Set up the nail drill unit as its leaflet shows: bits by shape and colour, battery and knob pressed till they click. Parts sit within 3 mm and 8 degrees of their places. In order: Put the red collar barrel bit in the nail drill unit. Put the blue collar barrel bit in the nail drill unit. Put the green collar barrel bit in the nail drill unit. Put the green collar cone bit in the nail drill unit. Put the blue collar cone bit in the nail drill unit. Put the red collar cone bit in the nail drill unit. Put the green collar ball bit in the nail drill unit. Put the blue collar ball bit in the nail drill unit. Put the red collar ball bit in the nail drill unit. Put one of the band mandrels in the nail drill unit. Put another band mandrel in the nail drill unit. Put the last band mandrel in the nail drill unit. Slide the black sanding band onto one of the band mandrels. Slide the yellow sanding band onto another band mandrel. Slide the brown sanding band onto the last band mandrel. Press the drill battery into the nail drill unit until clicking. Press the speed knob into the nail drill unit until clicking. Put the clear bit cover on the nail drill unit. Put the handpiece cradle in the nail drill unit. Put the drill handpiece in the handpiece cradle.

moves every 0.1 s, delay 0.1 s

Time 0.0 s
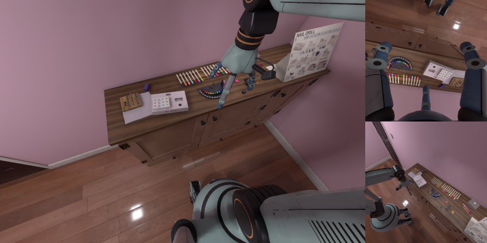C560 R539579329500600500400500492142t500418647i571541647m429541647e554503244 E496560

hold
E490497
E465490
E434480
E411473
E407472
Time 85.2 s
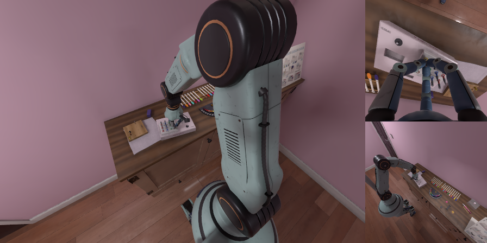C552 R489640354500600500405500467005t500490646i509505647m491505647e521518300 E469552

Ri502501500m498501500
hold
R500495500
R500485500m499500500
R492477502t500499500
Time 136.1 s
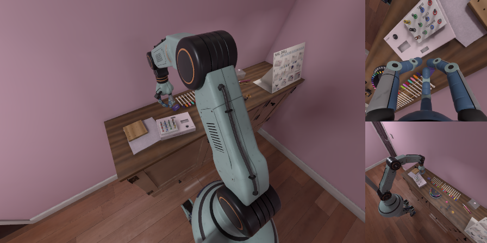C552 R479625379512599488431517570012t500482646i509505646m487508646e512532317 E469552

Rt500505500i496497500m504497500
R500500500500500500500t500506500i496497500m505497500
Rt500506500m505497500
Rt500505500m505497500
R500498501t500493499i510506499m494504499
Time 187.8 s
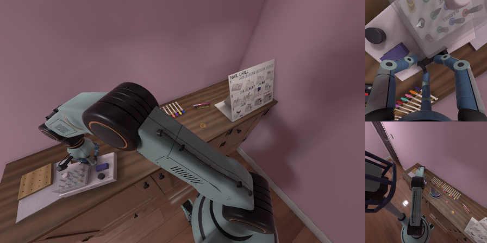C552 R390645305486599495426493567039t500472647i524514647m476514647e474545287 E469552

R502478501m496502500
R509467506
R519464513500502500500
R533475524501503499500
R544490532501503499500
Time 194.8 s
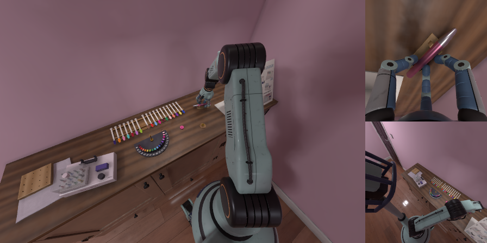C552 R538655416496598517461483590025t500472648i523514647m494504646e540542334 E469552

Rt500509499m505496498
Rt500510498
Rt500512497m502493497
Rt500514494m501492497
Rt500515494m500493498
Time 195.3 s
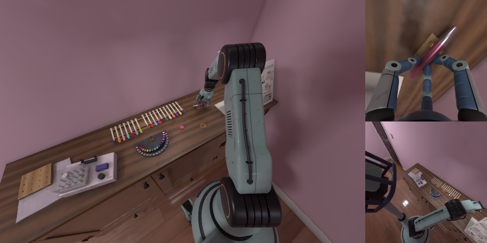C552 R538655416496598517461483591020t500478648i521513647m496507646e540542334 E469552

Rm500492498
hold
hold
R500491500
R499480499
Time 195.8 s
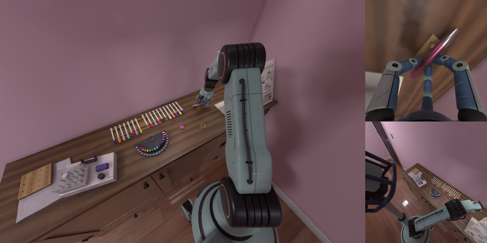C552 R538654416496598517461483590020t500480647i521514647m495509647e540542334 E469552

R494469495
R485463489501500500500
R470470479
R458483469501500500500
R451491465501499501500
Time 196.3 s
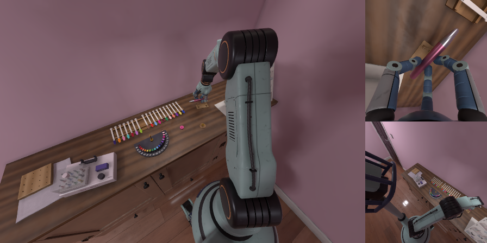C552 R526639407496598519461481590020t500480647i521514647m495509647e534530322 E469552

R449494464501499501500
R449495463501500501500
R450495464501500501500
R450495464501499501500
R450496464501499501500
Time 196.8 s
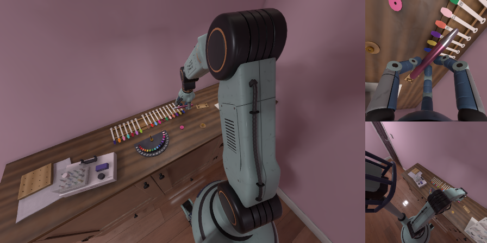C552 R499636387495597522460478589020t500480647i521514647m495509647e525522309 E469552

R449495463502499501500
R450495464502500501500
R450495464502500502500
R449495464501499502500
R449495463501499501500
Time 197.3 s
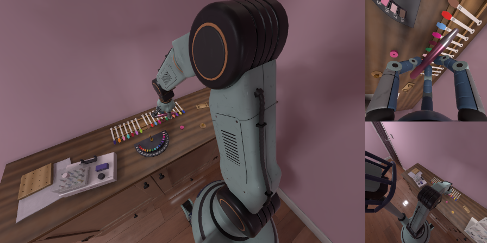C552 R474634369493596526460474588020t500480647i521514647m495509647e519518299 E469552

R450496463502499501500
R450496464
R450496464501500502500
R449495464502500502500
R450495464502499501500
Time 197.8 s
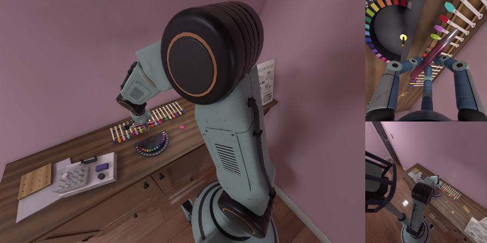C552 R444631347491595529460470586020t500480647i521514647m495509647e508519291 E469552

R449495464502499501500
R450496464502499501500
R450496464
R450495463501499501500
R450495464502499501500
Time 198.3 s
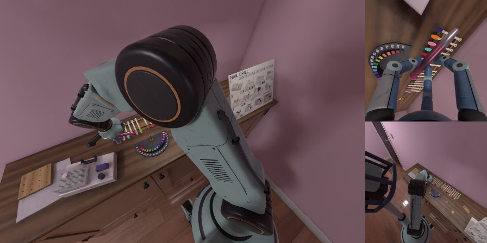C552 R419629328491594532459467585020t500480647i521514647m495509647e497523286 E469552

R450495464
R449496464501500501500
R451498465501500502500
R460508471
R471519479501499501500
